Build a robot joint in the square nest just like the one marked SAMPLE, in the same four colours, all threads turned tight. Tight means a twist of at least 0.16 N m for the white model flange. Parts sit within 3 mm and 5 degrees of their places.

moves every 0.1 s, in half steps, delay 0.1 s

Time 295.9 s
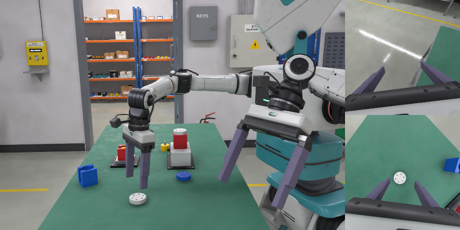C514 R471614482495600498443498582086e507543553 L537575391457584468441500581128e628545378

R501532494501494494500
R498516499500498500500
hold
R498500499499500502500
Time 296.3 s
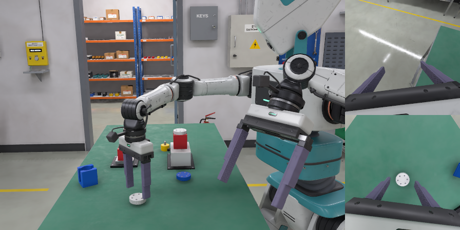C514 R472620481500600501438500578086e509548545 L537575391456584468441500581128e628545378

hold
hold
hold
R498514499
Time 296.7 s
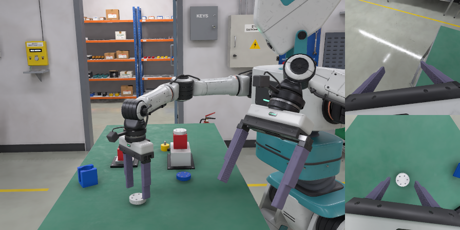C514 R472620481500600500438500578086e509548546 L537575391456584468441500581128e628545378

R498528499
R498532499
R498524499
R500514500
